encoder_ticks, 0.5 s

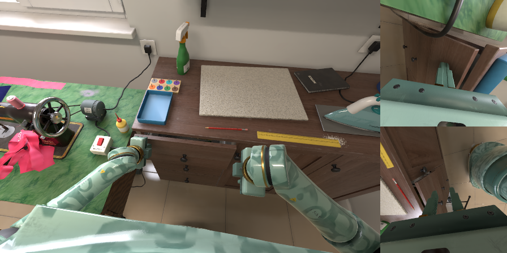R joints 20 27 -51 133 140 145 93, 314 -122 879, 24 0 -97, -97 0 -24, 29. L joints 0 28 -29 101 13 -55 -35, 436 233 737, 65 -5 -76, 76 1 65, 0. Torso joints 365. Base. Head 8 56. Camera 126 10 1390, 55 8 -83, 14 -99 0
2275,2351,1469,3567,3644,3701,3101,29,2049,2371,1722,3198,2199,1424,1654,0,365,0,0,2048,2139,2685

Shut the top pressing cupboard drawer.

2275,2350,1470,3566,3645,3700,3101,29,2086,2358,1717,3157,2194,1445,1646,0,365,0,0,2048,2140,2685
